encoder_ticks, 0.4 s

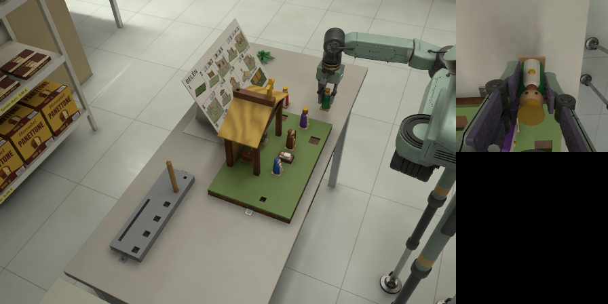R joints 98 101 -81 111 -76 95 -74, 569 -297 88, -1 0 -100, -100 3 1, 25. Torso joints 602. Base. Camera 289 904 1142, 35 -57 -74, -89 -45 -7
3157,3199,1130,3306,1181,3128,1211,25,602,0,0,2048

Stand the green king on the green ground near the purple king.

3058,3252,1107,3257,1223,3099,1624,0,602,0,0,2048
